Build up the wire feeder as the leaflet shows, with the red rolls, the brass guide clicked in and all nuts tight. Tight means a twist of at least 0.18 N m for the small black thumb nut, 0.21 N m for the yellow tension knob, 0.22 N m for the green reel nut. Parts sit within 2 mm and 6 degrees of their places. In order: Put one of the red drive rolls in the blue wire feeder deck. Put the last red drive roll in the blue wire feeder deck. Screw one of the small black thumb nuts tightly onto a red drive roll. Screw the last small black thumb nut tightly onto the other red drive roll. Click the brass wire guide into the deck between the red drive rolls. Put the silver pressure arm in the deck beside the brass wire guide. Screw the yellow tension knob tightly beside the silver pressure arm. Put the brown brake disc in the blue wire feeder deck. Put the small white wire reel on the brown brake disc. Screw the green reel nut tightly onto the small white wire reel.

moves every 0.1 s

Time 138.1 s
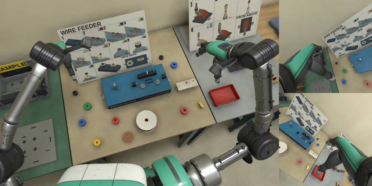C566 R554653340500600501459499591096t515488623i521606624m504606625r487607622l472604602e592675280 L431655345500600500541500409096t515512623i521394624m504394625r487393622l472396602e398647261

hold
B501499494
B504498479
R501500500 B507496463
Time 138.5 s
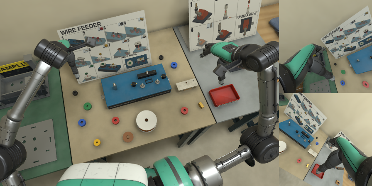C566 R559653338501600501463499593096t515488623i521606624m504606625r487607622l472604602e594675278 L437655348500600500538500407096t515512623i521394624m504394625r487393622l472396602e400647264

B509495455
B508496459
B505498473
hold
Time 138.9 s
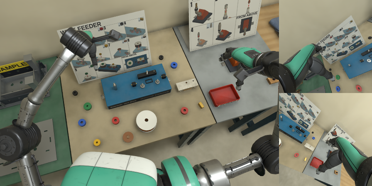C566 R572654334500600501472499596096t515488623i521606624m504606625r487607622l472604602e601675269 L452655356500600500528500404096t515512623i521394624m504394625r487393622l472396602e407647276

hold
hold
hold
L501500501
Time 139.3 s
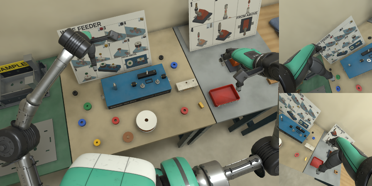C566 R572653333500600501473499596096t515488623i521606624m504606625r487607622l472604602e601675269 L451655355500600500528500404096t515512623i521394624m504394625r487393622l472396602e407647276

hold
hold
hold
hold
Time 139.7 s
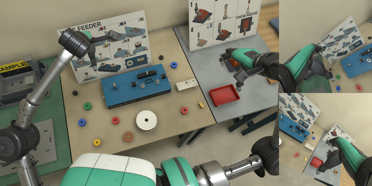C566 R572653333500600501473499596096t515488623i521606624m504606625r487607622l472604602e601675269 L451655355500600500528500404096t515512623i521394624m504394625r487393622l472396602e407647276

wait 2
Lr500502500
Li501500500m501500500r500520501l501508504
Li502500500m502500500r501552487l503537506
Lr502562458l507561486
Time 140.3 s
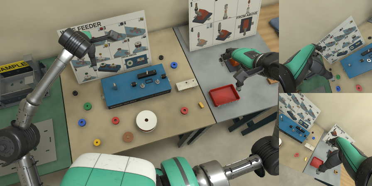C566 R572653333500600501472499596096t515488623i521606624m504606625r487607622l472604602e601675269 L451655355500600500528500404096t515512623i522395624m505394625r488432617l473420609e407647276

Li502500500r502543447l506554460
Lr502515460l505527455
Lr501502486l501504473
Lr500500498l500500491
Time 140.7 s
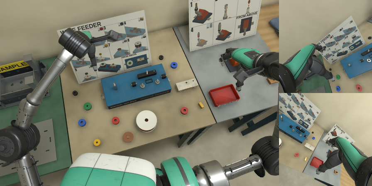C566 R572653333500600501472499596096t515488623i521606624m504606625r487607622l472604602e601675269 L451655355500600500528500404096t515512623i524395624m506394625r490461569l479461564e407647276

L500501499t500498501i500506501m500503500r500500497l500500495
L501509495500499500500t500492501i500511501m500508500
L502520490500498500500t500489501i500514501m500512500
L504535484500497500500t500488501i500512500m500512500
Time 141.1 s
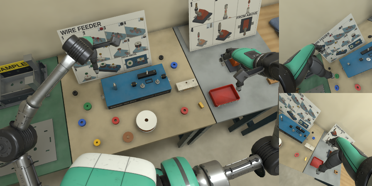C566 R572653333500600501472499596096t515488623i521606624m504606625r487607622l472604602e601675269 L452661352500600500530500405082t515503624i524408626m506404625r490460566l479461560e404649276

L505547478500496500500t500488500i500504500m500512500
L506554475500495500500t500495500i500504500m500505500
L507555474500494500500t500495500i500503500m500505500
L507556473499493500500t500496500i500501500m500502500
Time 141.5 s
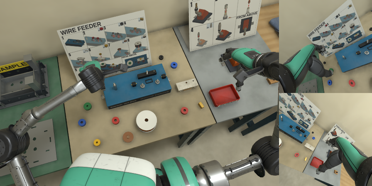C566 R572653333500600501472499596096t515488623i521606624m504606625r487607622l472604602e601675269 L454684342500600502538502407067t515495624i524413626m506412625r490460566l479461560e394657276

L507556473499493500500t500484500i499506500m500507499r500499498l500499498
L506556474499493500500t500499500i500500499m501501500r500499500l501500500
L506556474499493500500t500489499i500507499m500507499r500499499l500500499
L506556474500493500500t500506500i500499500m500498501r500500501l500500501
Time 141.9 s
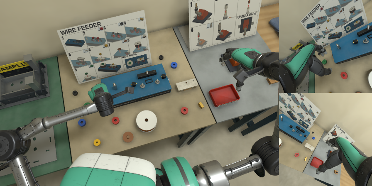C566 R572653333500600501472499596096t515488623i521606624m504606625r487607622l472604602e601675269 L457708331500600501547501412052t515485624i524418625m506418625r490459565l479461559e390666277

L507556475500493500500
L506556477500494500500
L505554480499495500500m500499500
L504547485499496500500
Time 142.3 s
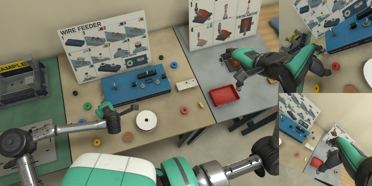C566 R572653333500600501472499596096t515488623i521606624m504606625r487607622l472604602e601675269 L459731322499600501555501416061t515491625i523415625m506415626r490460566l478461559e391675279

L503536491
L501522496
L500510499
hold
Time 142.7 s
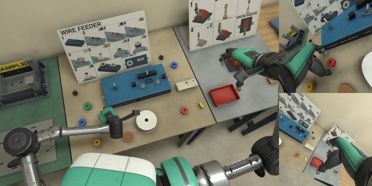C566 R572653333500600501472499596096t515488623i521606624m504606625r487607622l472604602e601675269 L460740321499600501556501417061t515491625i523415625m506415626r490460566l478461559e392680281

L500500500
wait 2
L500500500t500496500i500505500m500505500
L501502500501499501500
L502504500t500496500
L502505500t500496500
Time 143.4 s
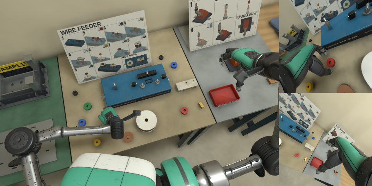C566 R572653333500600501472499596096t515488623i521606624m504606625r487607622l472604602e601675269 L460740321498600502556502417053t515488625i523420625m506419626r490460566l478461559e393681281

L500505500t500488499i500505500m500506499r500500498l501500498
L500505500t500499500i500501500m500502500r499500500l501500500
L500505500i500499500m500499500r500500501
L500505500r500500501l500500501
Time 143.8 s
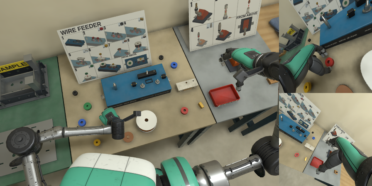C566 R572653333500600501472499596096t515488623i521606624m504606625r487607622l472604602e601675269 L460743321498600502556503417047t515484625i523422625m506422625r490460566l479461559e393682281

L500505500
L500505499
L500505499
L500505500
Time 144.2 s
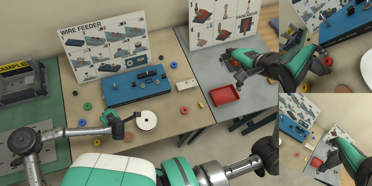C566 R572653333500600501472499596096t515488623i521606624m504606625r487607622l472604602e601675269 L460745321498600502556502417051t515486625i523420625m506420625r490460566l479461559e393683281

L500506500
L500500499
L499499500
Lt500501500
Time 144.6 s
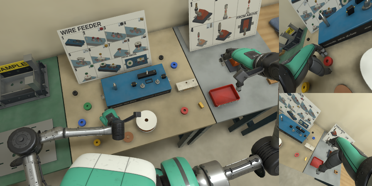C566 R572654333500600501472499596096t515488623i521606624m504606625r487607622l472604602e601675269 L460745321499600502556502417051t515486625i523420625m506420625r490460566l479461559e393683281

hold
hold
L500500499
L501500499t500495500i500505500m500505500
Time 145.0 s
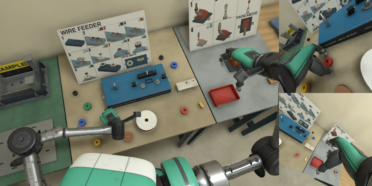C566 R572653333500600501472499596096t515488623i521606624m504606625r487607622l472604602e601675269 L460745321498600502556502417051t515486625i523420625m506420625r490460566l479461559e393683281

L503499499499500499500
L503498499t500495500i500505500m500505500
L502499499t500496500i500505500m500505500
Lt500496500i500505500m500505500
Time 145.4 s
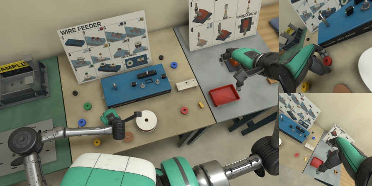C566 R572653333500600501472499596096t515488623i521606624m504606625r487607622l472604602e601675269 L461745320499600501556501417040t515481625i523426625m506426625r490460566l479461559e394683282

Lt500496500i500505500m500505500
Lt500495500i500502500m500505500
Lt500495500i501500500m500505500
Lt500499500i500502500m500501500
Lt500491498i500506499m500504498r500500499l500500499
Lt501483495i499510497m500508496r500500497l500500497
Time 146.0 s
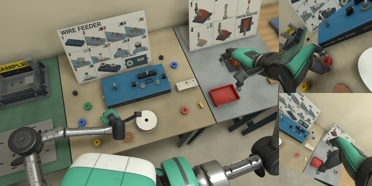C566 R572653333500600501472499596096t515488623i521606624m504606625r487607622l472604602e601675269 L461745320499600501556501417032t515477625i524430626m506431626r490460566l479461559e394683282

Lt501480494i499510497m500510496l501500497
L501494501t502479494i498511497m500510496r500500497
L502484502m500510497r500500497l501499498
L507473509500502500500t502479494l501500498
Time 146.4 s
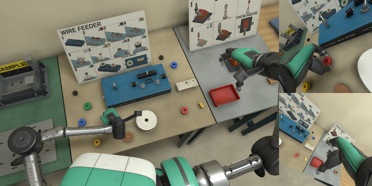C566 R572653333500600501472499596096t515488623i521606624m504606625r487607622l472604602e601675269 L462742321499600501556501417029t515476624i524431625m506432625r490460562l479461556e394681282

L516466520500506500500t502478494r500500497l500500498
L526466531500510500500t502477493i499512497m500511496r500500497l500500498
L532472539500512500500l500500498
L536479543501513500500r500499497l500499498
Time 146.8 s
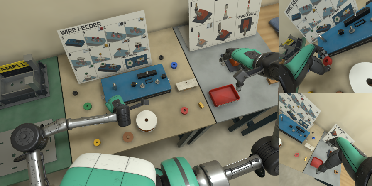C566 R572653333500600501473499596096t515488623i521606624m504606625r487607622l472604602e601675269 L471729333499600500546501411029t515476624i524431625m506432625r490460559l479460553e402675284

L537483545501514500500
L537486545501514500500
L537488545501513499500r499499499l500499499
L533492540502511499500
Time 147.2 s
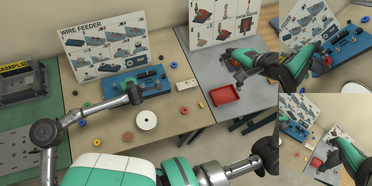C566 R572653333501600501473499596096t515488623i521606624m504606625r487607622l472604602e601675269 L487723352499600500528500404029t515476624i524431625m506432625r490459557l478459552e418674288

L526496533502508499500
L518500522r500498499
L509502511501502500500
L503503504
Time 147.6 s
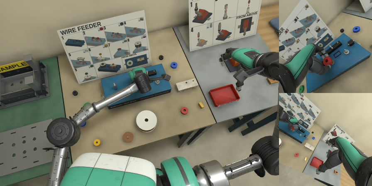C566 R572653333500600501473499596096t515488623i521606624m504606625r487607622l472604602e601675269 L495722362499600500520501402029t515476624i524431625m506432625r490457556l478459551e429675288

hold
hold
hold
L500501500
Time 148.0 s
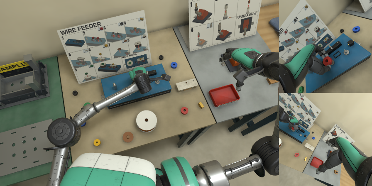C566 R572653333500600501472499596096t515488623i521606624m504606625r487607622l472604602e601675269 L495723362499600501520501402029t515476624i524431625m506432625r490457556l478459551e430675288

L500502501
L500503501
L500504502
L500505502
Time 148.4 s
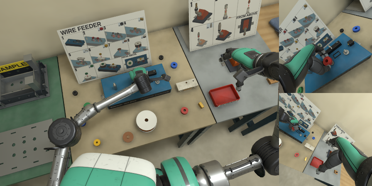C566 R572653333500600501472499596096t515488623i521606624m504606625r487607622l472604602e601675269 L495724363499600501520501402029t515476624i524431625m506432625r490457556l478459551e430676288

L500505501
L500505499
L500504499t503477493
L499504500
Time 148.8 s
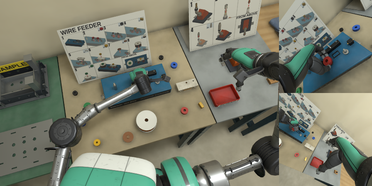C566 R572653333500600501472499596096t515488623i521606624m504606625r487607622l472604602e601675269 L495727363499600501520501402029t515476624i524431625m506432625r490457556l478459551e430677288

L499505500
L500505500
L500505499
L500499500
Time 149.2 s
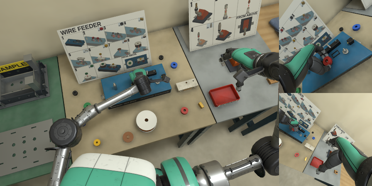C566 R572653333500600501472499596096t515488623i521606624m504606625r487607622l472604602e601675269 L495728363500600502520502402029t516475624i524431625m506432625r490457556l478459551e430678289

hold
hold
hold
hold
hold
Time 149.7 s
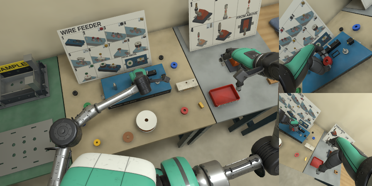C566 R572653333500600501472499596096t515488623i521606624m504606625r487607622l472604602e601675269 L495728363499600501520501402029t516475624i524431625m506432625r490457556l478459551e430678289

L500499499
L500498499
L500498499
L500498498
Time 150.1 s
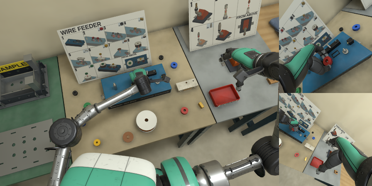C566 R572653333500600501472499596096t515488623i521606624m504606625r487607622l472604602e601675269 L495728363499600501520501402029t516475624i524431625m506432625r490457556l478459551e430678288

L500500498500499500500
L500502499
L500504499
L500504500
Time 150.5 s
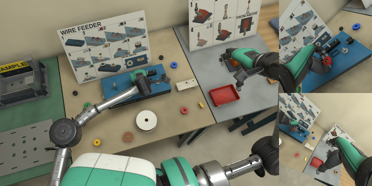C566 R572653333500600501472499596096t515488623i521606624m504606625r487607622l472604602e601675269 L495729362499600501521501402029t516475624i524431625m506432625r490457556l478459551e430678289

L500504500
L500504499e499506500
L500504499e498509500
L500504500e499509500
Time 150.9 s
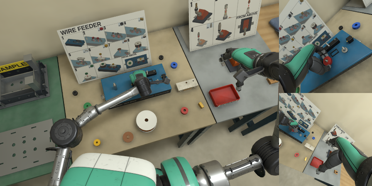C566 R572653333500600501473499596096t515488623i521606624m504606625r487607622l472604602e601675269 L495731362499600501521501402029t516475624i524431625m506432625r490457556l478459551e430680289

L500504500e499507500
L500505500
hold
L500499500
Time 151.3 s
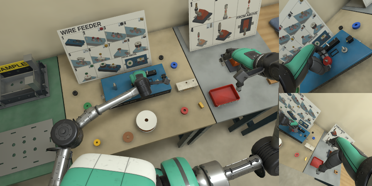C566 R572653333500600501473499596096t515488623i521606624m504606625r487607622l472604602e601675269 L495731362499600502521502402029t516475624i524431625m506432625r490457556l478459551e430682289

hold
hold
hold
hold
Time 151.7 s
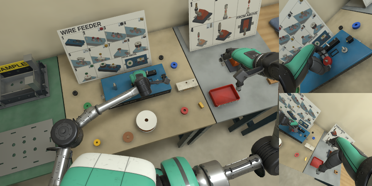C566 R572653333500600501472499596096t515488623i521606624m504606625r487607622l472604602e601675269 L495731363499600501521501402029t516475624i524431625m506432625r490457556l478459551e430682289

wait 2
Ri501500500r500492501l500499501
Ri502500500m501500500r500462496l502480507
Rm502500500r502437471l505448498
Ri502500500m502500500r502446450l507437471
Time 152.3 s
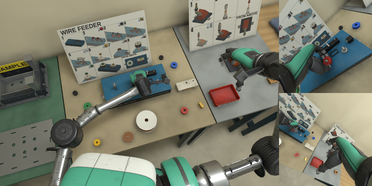C566 R572653333500600501473499596096t515488623i522605624m504606625r487581621l473592607e601675269 L495731363499600501521501402029t516475624i524431625m506432625r490457556l478459551e430682289

Rr502473451l505458452
Rr501495472
Rl500500482
hold
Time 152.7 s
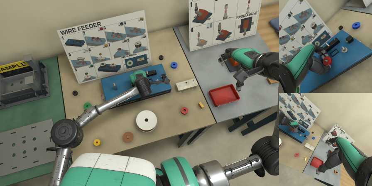C566 R572653333500600501473499596096t515488623i524605624m506606625r490540568l478538563e601675269 L495731363499600501521501402029t516475624i524431625m506432625r490457556l478459551e430682289

R498506500500499500500t500505501i500492501m500494500r500500499l501501498 Lt501488498i499506499m500506499
R494518500500498500500t500511501i500486501m500489500 Lt501500500i500501500m500501500
R490534500500495500500t500511501i500486501m500488500 L501499499t500501500i500499500m500499500
R485550500500492500500t500513500i500489500m500488500e492557516 Lt500501500i500498500m500498500
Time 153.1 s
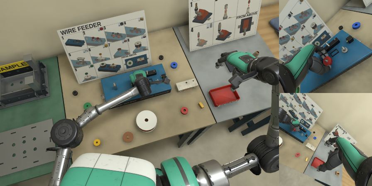C566 R569661333500600501469499595082t515497624i524592626m506596625r490540566l479539560e600684272 L495731362499600501521501402032t516477624i525429625m506431626r490457556l478459551e430682289

R481560500500490500500t500511500i500496500m500489500e491562505 L500494498t500502500i500498500
R481565500500489500500t500506500i500496500m500495500e492556490 L499485496t500502500i500498500m500498500
R482564499500488500500i500501500m501500500e495547476 L495474487t499505500i500495500m500495500r500502504l500501502
R482564498500487501500t500508500i500496500m500497500r500501499l500500499e495541470 L490468473t499504500i499497500r500501503l501502505
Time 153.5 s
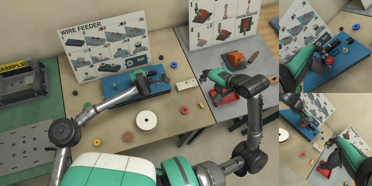C566 R563684334500600501457499590066t515507624i524587626m506587625r490540566l479539560e597708270 L495727361499600501521501402036t516479624i525427625m506428626r490457556l478459551e427679289

R481564498500487501500t500502500i500499500m500497500l500499500e491540471 L485468461r500502507l500501504
R481565499500487501500t500506500i500497500m500496500r500500499l500500499 L483473454499500499500r500500504
R481565500500487500500t500497500i500500499m500499500r500500501l500500501 L482478451r500500504l500500502
R482564500500488500500l501500500 L481481449r500500502
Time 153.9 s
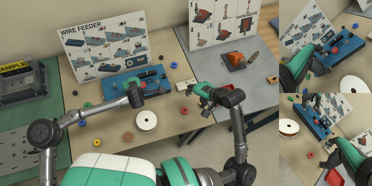C566 R554716334499600501438499579058t515511624i524584625m506585625r490540566l479539559e592724258 L488714342501600502520502402043t515482624i524424626m506424626r490459563l478460556e413673287

R484558499500491500500t500497500i500501500m500501500l500500501 L481483450r500500502
R488548499501494501500 L483484452r500500502l500500502
R493532500501496501500 L486487459498500500500r500500502e480483490
R497517500l500500499 L489491470r500501501e486483491
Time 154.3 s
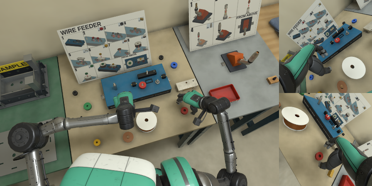C566 R549736334499600501431498572062t515509624i524586625m506585625r490540567l478539560e586733249 L481707322501600502520502402043t515482624i524424626m506424626r490459565l478460558e402668283

R499506500 L493494483r500501501l501500501e493488494
R500502500 L497498493e497497498
hold
Ll500501501
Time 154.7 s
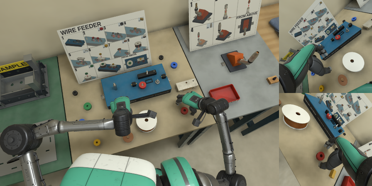C566 R549738334499600501430498572062t515508624i524586625m506585625r490540567l478539559e586733248 L479706318501600501521501402043t515482624i524424626m506424626r490460566l479460559e400665282

hold
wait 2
Rt500503500i500497500m500497500
R501501499t500505500i500495500m500495500
R502502499500500499500i500495500m500495500
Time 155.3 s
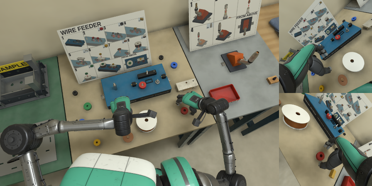C566 R549738334499600501430498572057t515511624i524583625m506583625r490540567l478539559e586733248 L479706318501600500521500402043t515482624i524424626m506424626r490460566l478461560e400665282

R501504499t500504500i500498500m500498500r500500499
R500505499t501514499i499493500m500493499r500500497l501500498
R500505500t500503500i500498500m500498500r500500499l501500500
R500505500t500498500i500500499m500501500r500500501
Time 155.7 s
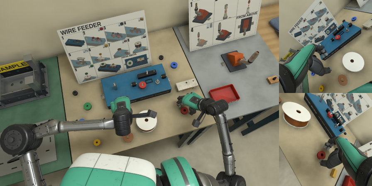C566 R549740333499600501430499572041t516521624i523577625m506577625r490540565l479539558e585734247 L479706318501600500521500402043t515482624i524424626m506424626r490460566l478461560e400665282

R500505500i500503500m500503500
R500505500l500500501
R500505500
R500505499
